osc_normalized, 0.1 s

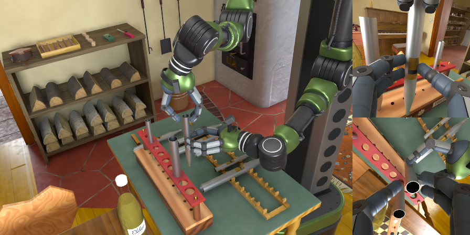R 549 189 286, -9 4 -100, -90 42 9, 27, tips 0 -23 146, 12 21 146, -12 21 146. L 538 194 201, 92 -40 1, -40 -92 -1, 14, tips 0 16 144, 12 -15 146, -12 -14 147. Base. Camera 781 863 767, -24 -79 -56, -93 35 -8

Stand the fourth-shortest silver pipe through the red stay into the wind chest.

[0.003, -0.001, -0.002, 0.000, 0.000, 0.000, 0.71, 0.000, 0.015, 0.000, 0.000, -0.016, 0.000, 0.000, -0.013, 0.000, 0.000, 0.000, 0.000, 0.000, 0.000, 0.000, 1.00, 0.000, 0.000, 0.000, 0.000, 0.000, 0.000, 0.000, 0.000, 0.000, 0.000, 0.000, 0.000]
